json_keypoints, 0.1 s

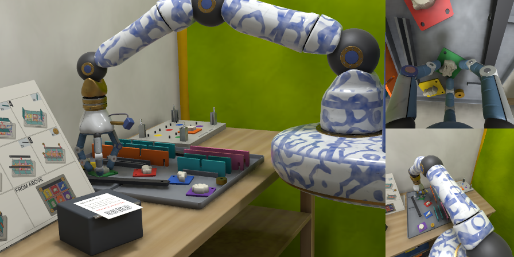R 659 138 823, -1 1 -100, 41 91 0, 42, tips 0 -29 147, 25 15 147, -25 15 146. Base. Camera -257 1406 1286, 44 -87 -24, -89 -45 -4
{"arm": {"points": [659.4, 136.9, 942.9, 646.0, 109.7, 822.8, 671.6, 165.7, 823.1], "thumb": [0.0, -28.6, 146.7], "index": [24.9, 14.6, 147.0], "middle": [-24.8, 14.7, 146.4]}, "base": [0.0, 0.0, 0.000]}

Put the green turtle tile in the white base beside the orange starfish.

{"arm": {"points": [659.5, 137.0, 940.8, 646.3, 109.8, 820.7, 671.8, 165.8, 821.0], "thumb": [0.0, -28.7, 146.6], "index": [25.2, 14.9, 147.1], "middle": [-24.6, 14.7, 146.3]}, "base": [0.0, -0.2, 0.000]}
